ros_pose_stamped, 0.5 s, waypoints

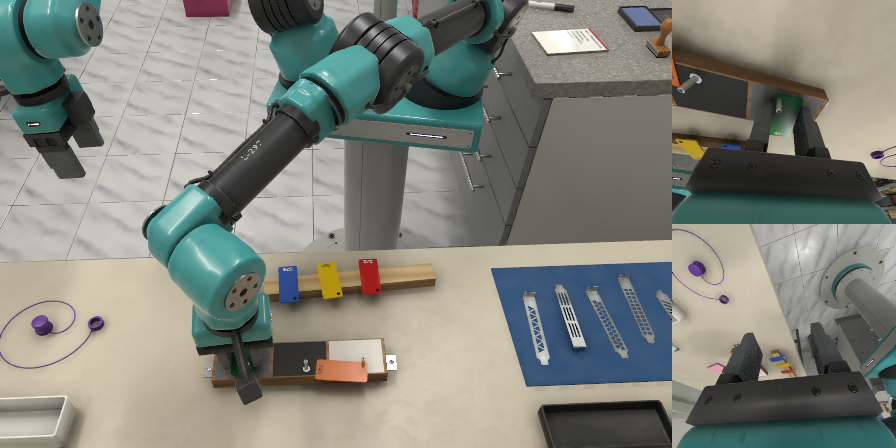R 602 -375 200, -1 12 -99, -99 -11 -1, 61. L 784 -97 36, -6 -2 -100, 31 -95 0, 29. Camera 1155 108 703, -68 -13 -72, -18 98 -1
right_pose: {position: {x: 0.6016, y: -0.3748, z: 0.2005}, orientation: {x: -0.744, y: 0.666, z: 0.044, w: 0.044}}
right_gripper: {position: 0.0613}
left_pose: {position: {x: 0.7836, y: -0.0973, z: 0.0359}, orientation: {x: 0.987, y: 0.156, z: -0.033, w: 0.007}}
left_gripper: {position: 0.0290}

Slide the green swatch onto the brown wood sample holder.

right_pose: {position: {x: 0.6016, y: -0.3749, z: 0.2005}, orientation: {x: -0.745, y: 0.665, z: 0.039, w: 0.043}}
left_pose: {position: {x: 0.7842, y: -0.0967, z: 0.0413}, orientation: {x: 0.987, y: 0.156, z: -0.033, w: 0.008}}
left_gripper: {position: 0.0391}
